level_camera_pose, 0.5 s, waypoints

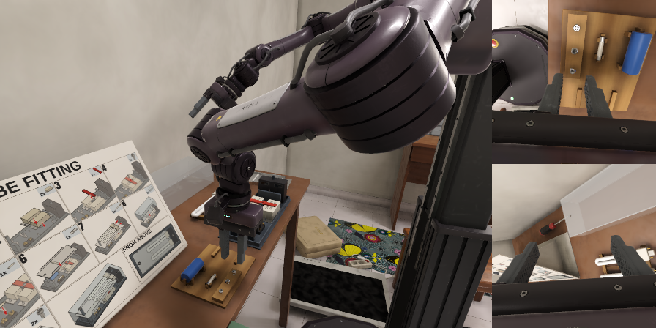R -135 188 882, -66 71 -25, 47 65 60, 90. L -20 388 487, 0 100 0, -92 0 40, 27. Base. Camera 454, 1 35 94, 100 -2 0
R466547470434571475547565560090 L495597372500600500408500540027 B500500500

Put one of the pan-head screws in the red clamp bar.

L495606372500600500408500540027
